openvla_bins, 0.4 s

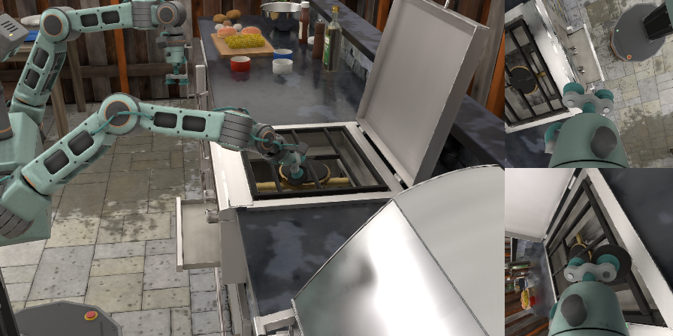R 127 -9 1388, 61 33 72, -5 92 -38, 0. L -214 -242 1507, 4 95 30, -88 -10 46, 40. Camera 1682, 0 -88 -48

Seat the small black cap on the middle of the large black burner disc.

137 90 193 146 131 104 0 128 128 128 128 128 128 255
